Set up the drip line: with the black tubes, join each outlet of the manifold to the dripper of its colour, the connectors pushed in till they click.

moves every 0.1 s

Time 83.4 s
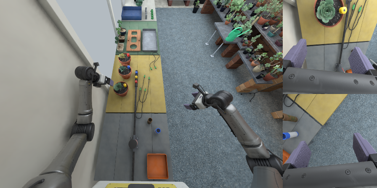C565 R580648313468589532565497576094e632624228 L437647345526594521596477486094e419643264 E501565

hold
R500498500 L500498500
R500493500e500493500 L500493500e500493500
R500485500e500485500 L500485500e500485500
R500478500e500478500 L500478500e500478500
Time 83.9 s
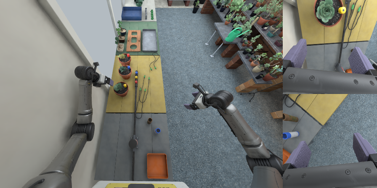C565 R580647313468589532565497576094e632622228 L437645345526594521596477486094e419642264 E501565

R500474500e501476501 L500474500e500476501
R500472500e501475502 L500472500e499476502
R500475500e501477501 L500475501e499477502
R500478500e500479500 L500478500e500478500
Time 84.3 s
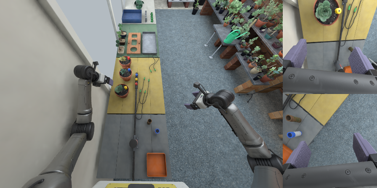C565 R582645304468589532565497576094e635621219 L439644336526594521596477486094e421640256 E501565

R500480500e499479500 L500480500e501479499
R500479500e500478500 L500479500e500478500
R500480500e500479500 L500479500e500479500
R500480500e500479500 L500479500e500479500
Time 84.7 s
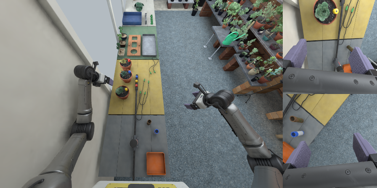C565 R579644310468589532566497575094e631620224 L436643343526594521596477485094e418640263 E501565

R500480500e499480500 L500480500e500479499
R500479500e499479500 L500480500e500479499
R500483500e499480499 L500483500e500480498
R500489500e499485498 L500489500e501485497
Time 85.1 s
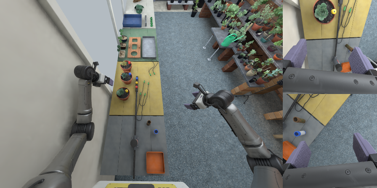C565 R580645306468589532565497576094e632621221 L436644338526594521596477486094e419641258 E501565

hold
hold
hold
hold
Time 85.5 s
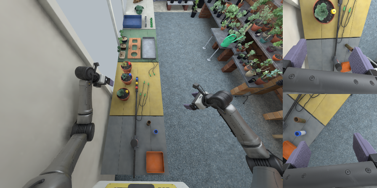C566 R582647304468589532566497575094e633623218 L439646337526594521596477485094e421642256 E501565

hold
hold
L502500500500500499500
L505501500501500497500
L509502500502499495500e500503495
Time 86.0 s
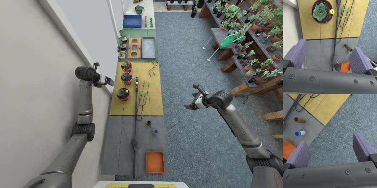C566 R582647304468589532566497575094e633623218 L441646337529593522595474485094e422642256 E501565

L513503500503498492500e499505492
L517503499504498490500e500506490
L522503499505498487500e501508488
L526502498505497484500e502509486
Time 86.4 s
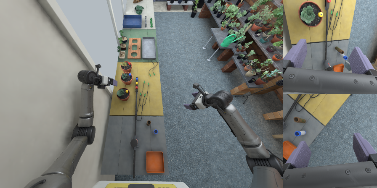C566 R582647304468589532566497575094e633623218 L448648337542586528591460486094e422645253 E501565

L529501497505495480500e502511483
L532498495504494477500e503511481
L533495493503494474500e503512479
L533490491502493471500e503512477
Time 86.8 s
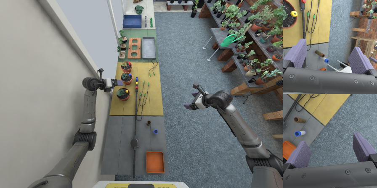C566 R582647304468589532566497575094e633623218 L462647335565566536573433491094e423649245 E501565

L532486489501491468500e503513474
L530482487498490464500e503513472
L525478485496489461500e504512470
L519474484493488459500e504511468
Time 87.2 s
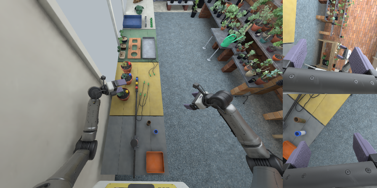C566 R582647304468589532566497575094e633623218 L473638329584528546531405502094e424654234 E501565

L512473484490488457500e504510466
L504473485487488454500e505510465
L494474485484487452500e505509463
L484477486481487450500e505507461
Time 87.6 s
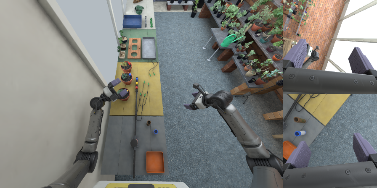C566 R582647304468589532566497575094e633623218 L473627323578484561464409522094e425658219 E501565

L476483487479487449500e505505460
L469492488476487448500e506504460
L464502488474488447500e506503459
L461513487473487447500e506500459
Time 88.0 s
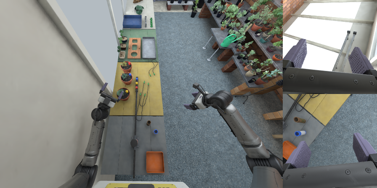C566 R582647304468589532566497575094e633623218 L460625318543463582411470534094e427660203 E501565

L460524485471487448500
L462535482470487448500
L467543478470487449500
L474551473469486451500
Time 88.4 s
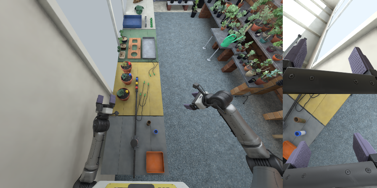C566 R582647304468589532566497575094e633623218 L445641310506487599414549512094e429658186 E501565

L481556466468487453500
L488559460467487455500
L497558455467487458500e504489465
L505554451468487461500e504488468
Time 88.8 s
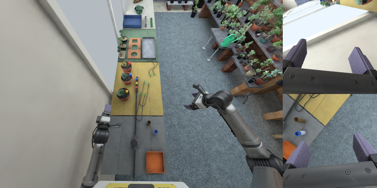C566 R582647304468589532566497575094e633623218 L442664293494535593461585465094e431654171 E501565

L511549447468487464500e504487469
L516543443468488467500e504487471
L521536442469490470500e503487473
L523529443470491473500e503487476
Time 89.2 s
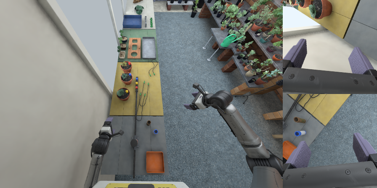C566 R582647304468589532566497575094e633623218 L449681269506573568507568427094e433649158 E501565

L524521445472492476500e503487479
L523514448474493479500e502487481
L522509451476494482500e502488483
L520505456478495484500e502490485
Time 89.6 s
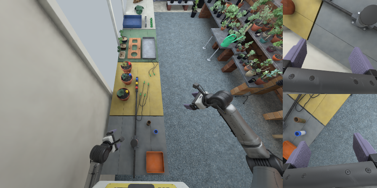C566 R582647304468589532566497575094e633623218 L458687247524589539531531410094e434643149 E501565

L518502462481497487500e501491487
L514499468485498490500e501492490
L512498475488498492500e501494492
L509498480490499493500
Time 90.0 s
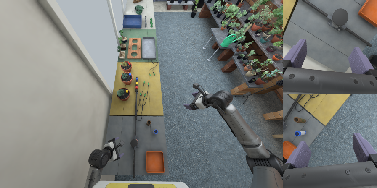C566 R582647304468589532566497575094e633623218 L464686235536591521537507407094e435640144 E501565

L506498487493500495500
L502499493496500498500
L501500498
hold
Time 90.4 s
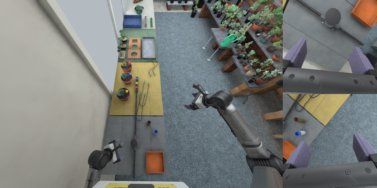C566 R582647304468589532566497575094e633623218 L465686232539591516537501407094e435639144 E501565

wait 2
L500500500
R498500500500500501500
R495499500500501504500
R490497500500502507500e500500499
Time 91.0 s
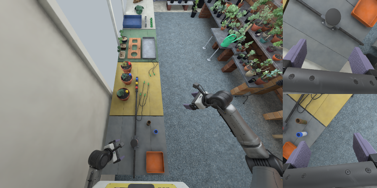C566 R581647304465588532567499575094e633623218 L465686232539591517537501407094e435639144 E501565

R486495500500503511500e500500498
R481492500499504515500e499501498
R477490499498506519500e498503497
R474487499498507522500e498504497
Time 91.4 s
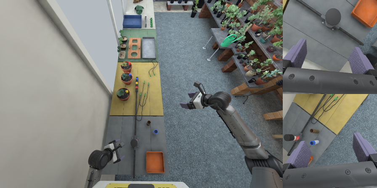C566 R573643304448579534570516570094e633624217 L465686232539591517537501407094e435639144 E501565

R472483499497508525500e498505496
R471478500495509528500e497505496
R472473501493511532500e496505495
R474469501491512535500e496506494
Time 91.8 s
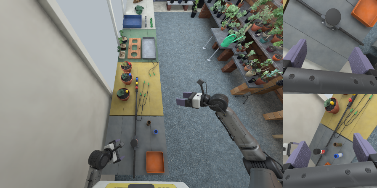C566 R561634304425554538565550557094e632626215 L465686232539591517537501407094e435639144 E501565

R477465501488513538500e496506493
R482460503486514541500e495507493
R488457506483515544500e495507492
R496458508480515546500e495508492
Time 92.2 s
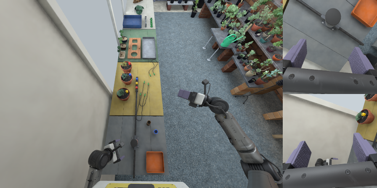C566 R554617306413514548532590531094e630628213 L465686232539591517537501407094e435639144 E501565

R505459511477514547500e495507492
R513463514475514549500e494508491
R521468516473515550500e493508490
R528478517470514551500e493509489
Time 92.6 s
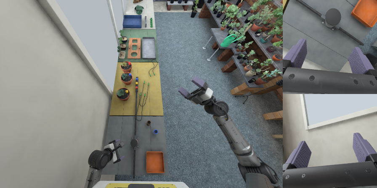C566 R561603312429478567466594495094e628631209 L465686232539591517537501407094e435639144 E501565

R535488518468513553500e493509489
R538499519467513553500
R539512517465513553500
R537524513464513552500
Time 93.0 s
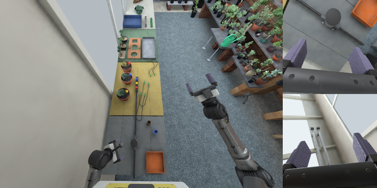C566 R574603318460472587414545475094e625634205 L465686232539591517537501407094e435639144 E501565

R535535509464513551500
R529544503463513550500
R524551496462514548500
R518556488462514545500
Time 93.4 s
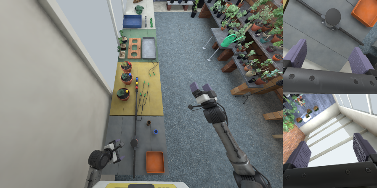C566 R588623319490510599410457495094e623637200 L465686232539591517537501407094e435639144 E501565

R512559481462514542500
R506557474462514538500e499500488
R502554467462513534500e502497488
R500550462463513531500e502497487
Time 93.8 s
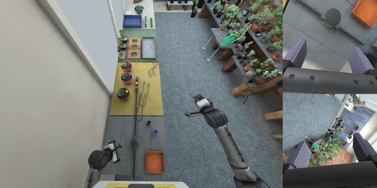C566 R590646307490555583447427543094e622637194 L465686232539591517537501407094e435639144 E501565

R497544457463513528500
R496537455464512524500
R495529454466510520500
R495523455469509517500
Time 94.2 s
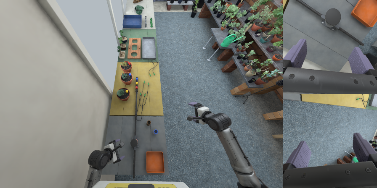C566 R588660288477584550481446582094e622636189 L465686232539591517537501407094e435639144 E501565

R495517456471508514500
R495512459473507512500
R496507463476506510500
R497504468479504508500
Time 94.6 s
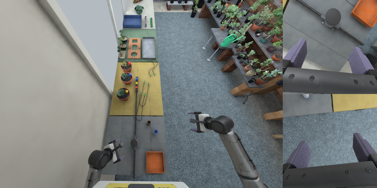C566 R586665272466592520497477597094e624633185 L465686232539591517537501407094e435639144 E501565

R497502472483503507500e501497494
R498501477486502505500e499499495
R498500482489502504500
R499499488492501502500
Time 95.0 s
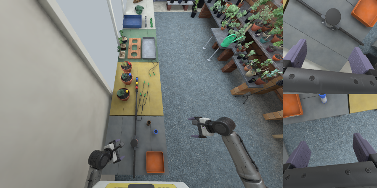C566 R585665263459591504501496600094e624632182 L465686232539591517537501407094e435639144 E501565

R500499494495500501500
R500500498
hold
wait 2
B501500501
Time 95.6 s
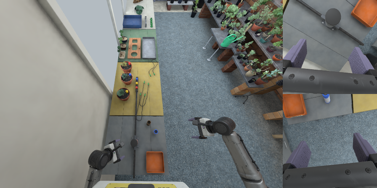C566 R585665262459591501501499600094e625632183 L465686232539591517537501407094e435639144 E501565

B505500505
B511500511
B518500518
B524500524
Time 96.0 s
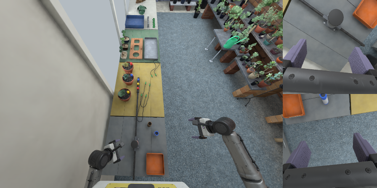C565 R586669265459591501499499600094e627636187 L467690233538591517539501408094e438643145 E501565

B530499530
B537498536
B543497541
B548496546
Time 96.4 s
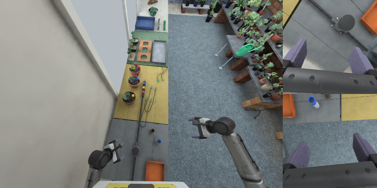C565 R581664268459591500498499600094e623631190 L462685234538591518540501408094e434638145 E501565

B552494550
B557491554
B562487557
R500499501 B565484560
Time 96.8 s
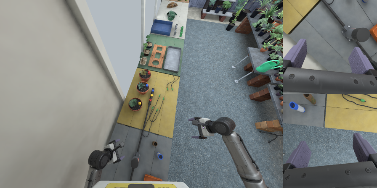C565 R582664269459591500497499600094e625631192 L463685235538591518540501409094e436638146 E501565

B567481563
B569477566
B571473567
B570469567
